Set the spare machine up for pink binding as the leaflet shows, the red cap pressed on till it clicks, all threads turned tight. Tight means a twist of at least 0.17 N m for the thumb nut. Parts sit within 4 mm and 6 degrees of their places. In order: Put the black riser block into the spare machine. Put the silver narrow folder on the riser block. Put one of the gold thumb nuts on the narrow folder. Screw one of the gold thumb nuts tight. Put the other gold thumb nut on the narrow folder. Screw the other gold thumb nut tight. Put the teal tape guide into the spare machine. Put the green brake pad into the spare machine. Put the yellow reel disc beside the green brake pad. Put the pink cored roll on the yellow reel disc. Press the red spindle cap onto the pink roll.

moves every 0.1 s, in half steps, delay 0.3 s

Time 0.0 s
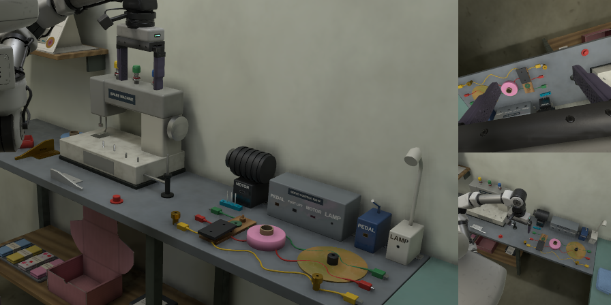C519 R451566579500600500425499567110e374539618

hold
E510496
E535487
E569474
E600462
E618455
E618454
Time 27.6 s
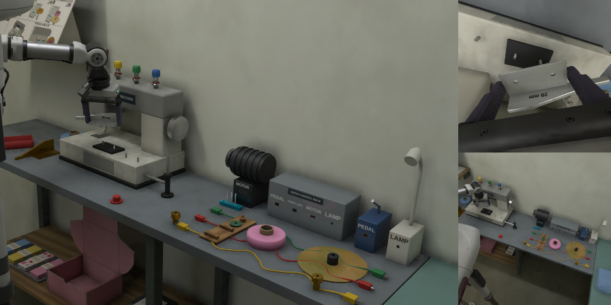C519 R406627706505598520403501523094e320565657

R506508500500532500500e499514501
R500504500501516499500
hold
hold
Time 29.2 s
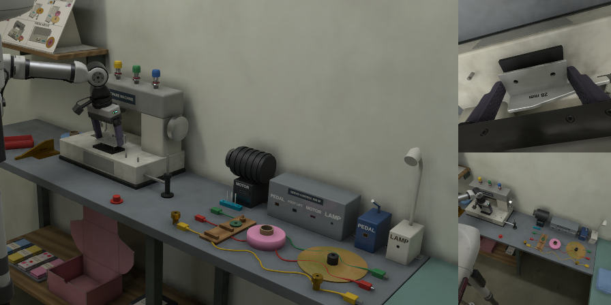C519 R410644707512598516422499563094e320577659

hold
hold
R500500500500502500516
hold
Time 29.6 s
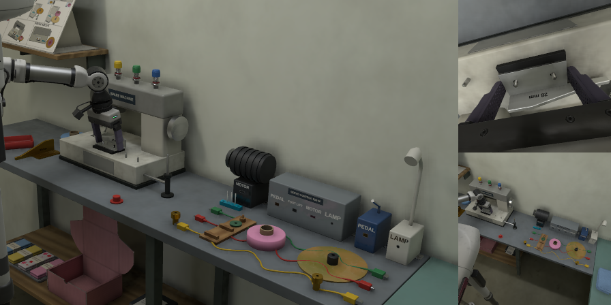C519 R410647707512598516422499563094e320579659

hold
R500496500
R500480497500498500500
R503464491500492500500
R512454464497474500500
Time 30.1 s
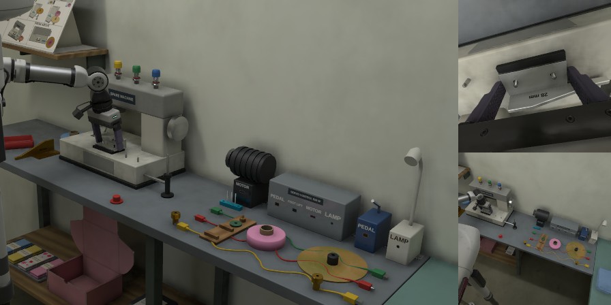C519 R410647707512598516423499564099e320579659

R523454433494454503493
R540462410494440503500
R552474397494436503500
R559488393494436500493
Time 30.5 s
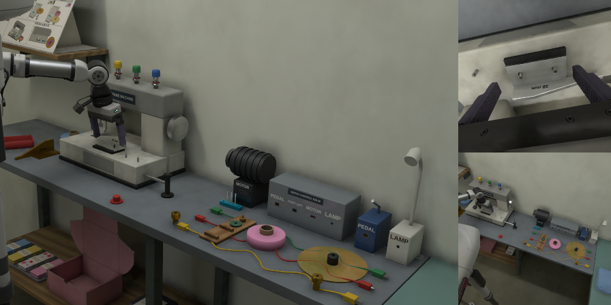C519 R411640704511598516418500557110e320575659

R562496393494436500500
R566500394493440502493
R568504396492442500500e585504519
R568508396493446499493
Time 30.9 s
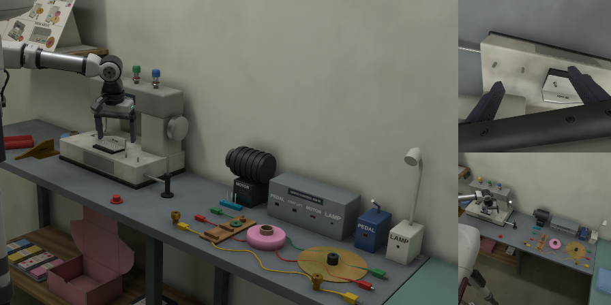C519 R421634683502599516401500515096e329567661

R568512396493450499500
R571514396491456497493
R572516397493460496500
R572518397493466496493
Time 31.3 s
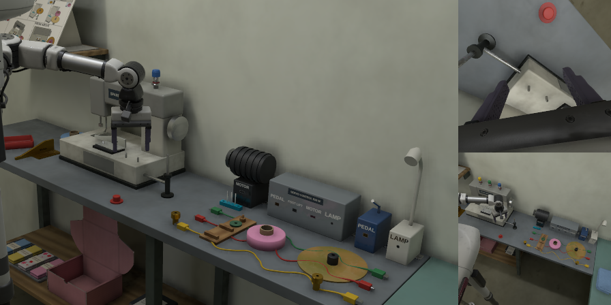C519 R435635661497599512404500473082e347567665

R572522397493476496500
R572526400493486496493
R572528403493494496500
R568532410494498494493
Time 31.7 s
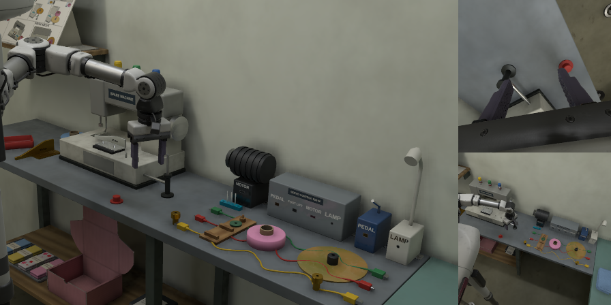C519 R450639639496600506415500447068e367569665

R560534421496500496500
R542532446497500497493
R525528469497500497500
R511518489
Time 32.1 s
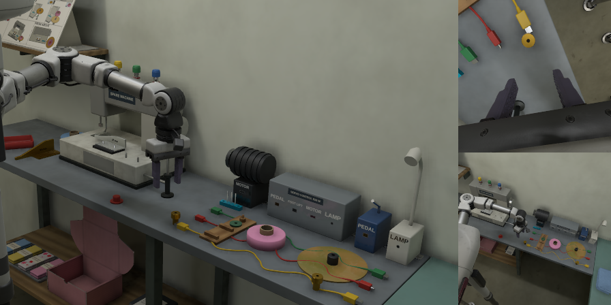C519 R465645618499600502419500441054e387574661

hold
hold
hold
R499514501500502500497
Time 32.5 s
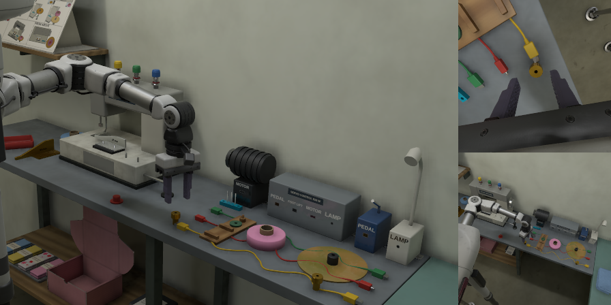C519 R472650610500600500419500441047e395578658

R496530501500502500497
R494542503
R494542503
R496536501
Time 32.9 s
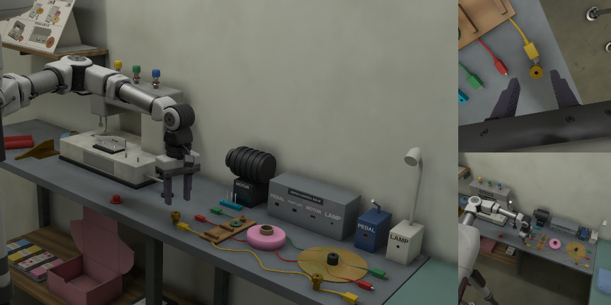C519 R472652610500600500419500442046e395578658

R497528500500500500460
R500514500500500500460
R500506500500500500470
hold
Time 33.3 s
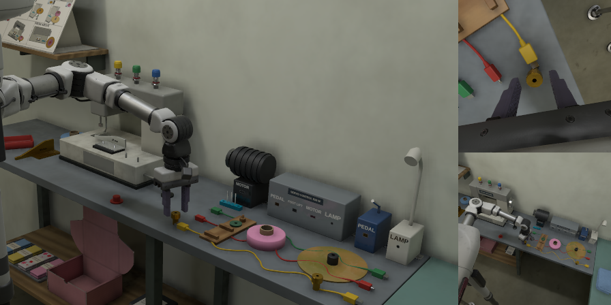C519 R471661610500600500419500442037e395582658

hold
R499486501
R496468507500504500500
R482448524501516499500
R467436546501526499500
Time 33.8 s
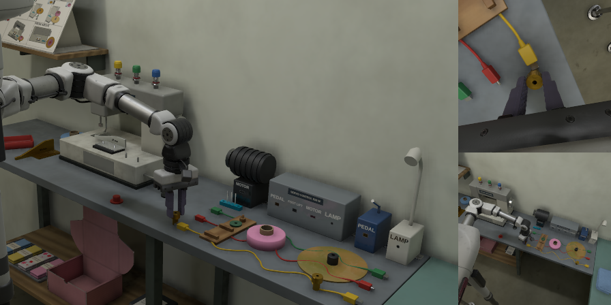C519 R471662610500600500419500442023e395583658

R453436566500534500500e425468525
R443440579500538500500e413472524
R436446589501538501500e404474521
R435450593501536501500
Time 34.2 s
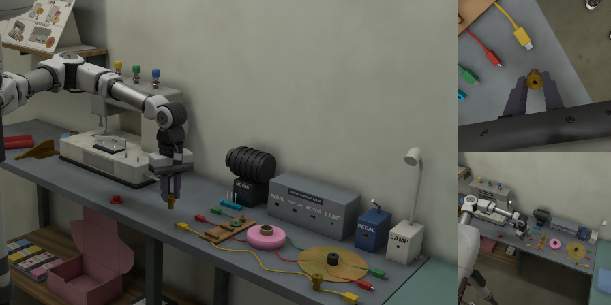C519 R466650617501600500412501453023e389577661

R436456594500536500500
R436460594500536500500
R435464596501534501500
R434466597501534501500
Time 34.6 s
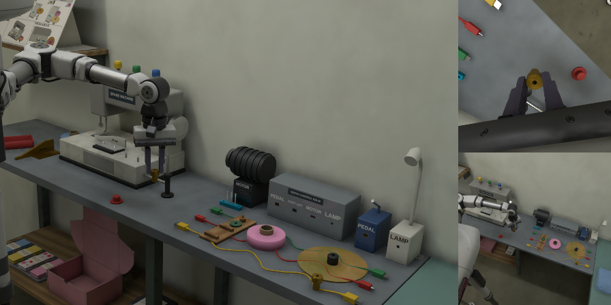C519 R452639636501600500402501479023e369572665

R432468599501534501500
R432470599500532500500
R434472597500530500500
R435476599503530500500
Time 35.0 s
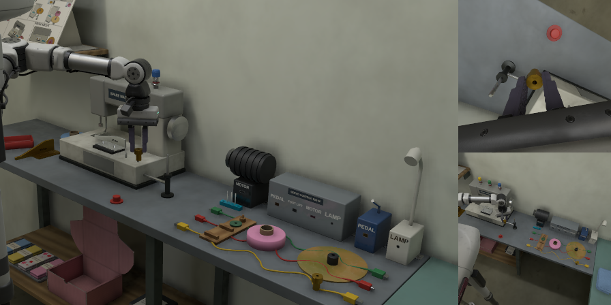C519 R438631656500600500400500504023e349569665

R434480600501528501500
R432480601501526501500
R434484603500524500500
R435490601501518499500
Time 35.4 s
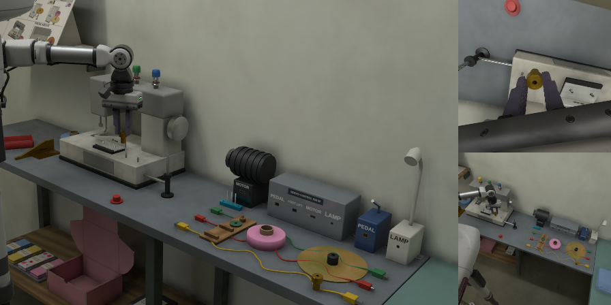C519 R424626677500600500404500526023e335568663

R441500596501510501500
R449508584501504501500
R466518561
R481522537
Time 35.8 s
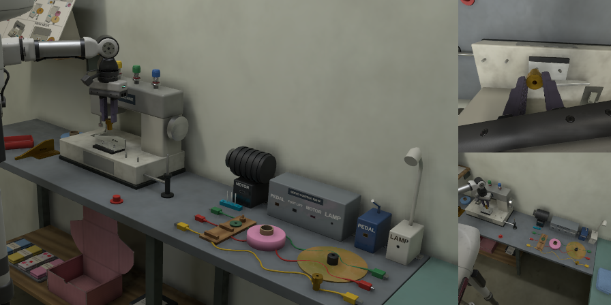C519 R410623699501600499408501540023e327569661

R493514516
hold
R501500499
hold
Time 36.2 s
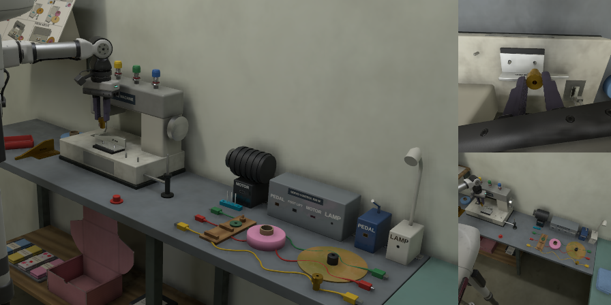C519 R403626710500600499409500541023e327572661

hold
hold
R500506500500462500500
R500514500500422500500
R501518499500406500500
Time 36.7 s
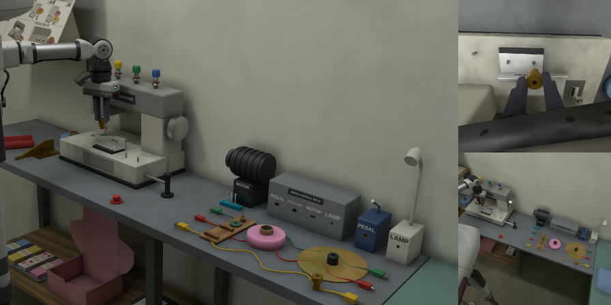C519 R403627710500600500409500541023e327572661

R501516499500406500500
R501516499499406499500
R501516499499404499500
R500518500499404499500
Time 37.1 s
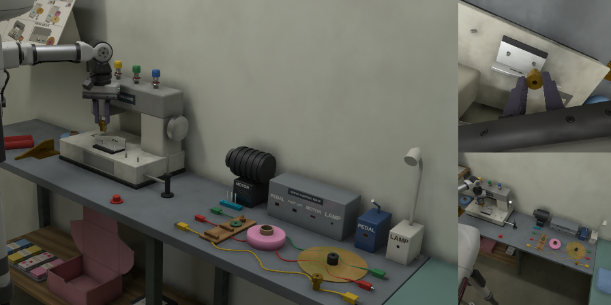C519 R403629710500600500400500498023e327572661

R500516500500404500500
R501516499500406500500
R501516499499412499500
R500514500499444499500e503508503
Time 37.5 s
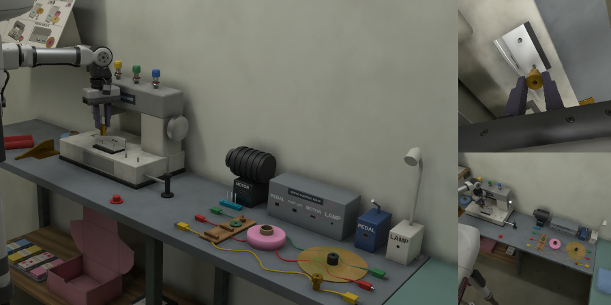C519 R404633710501600500425501434023e326572661

R500508500500478500500e503508503
R500508500e503508503
R500510500500500500500
R500510500
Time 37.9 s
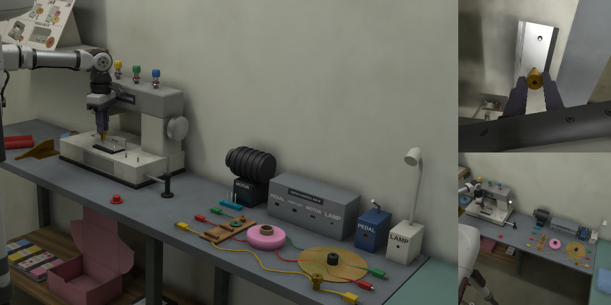C519 R404636710501600500473501404023e326572661

R500508500
hold
hold
hold
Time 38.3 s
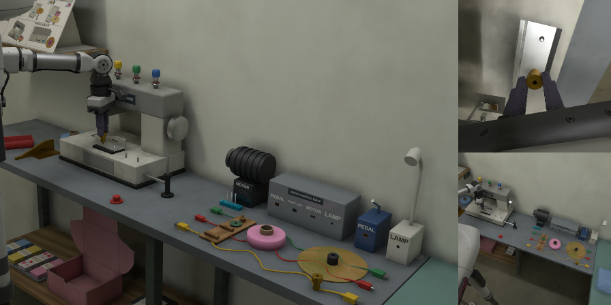C519 R404638710501600500475501403023e326574661

hold
R501500499500550500500
R501500499501598501500
R501500499503620500500
R501500499503622500500
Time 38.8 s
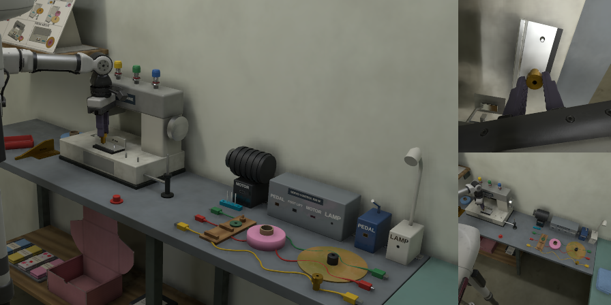C519 R404638710501600500475501403023e326574661

R500500500501622499500
R501500499501622499500
R501500499501622499500
R501500499503622497500
